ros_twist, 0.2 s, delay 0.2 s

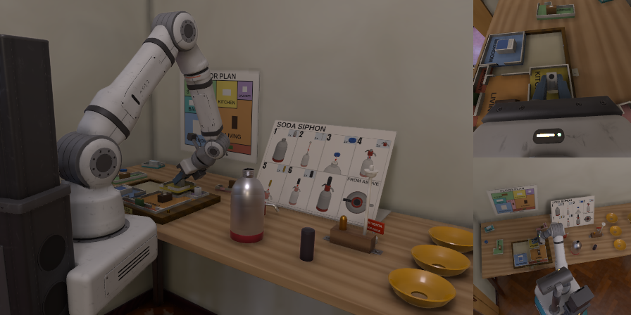R 547 4 63, 27 72 -64, 94 -35 0, 19. Base. Camera -633 -532 422, 94 26 -21, 27 -96 2

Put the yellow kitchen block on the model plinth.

twist: {linear: {x: -0.002, y: 0.002, z: -0.027}, angular: {x: 0.00, y: 0.00, z: 0.00}}
gripper: {position: 0.000}
cmd_vel: {linear: {x: 0.000, y: 0.000}, angular: {z: 0.00}}
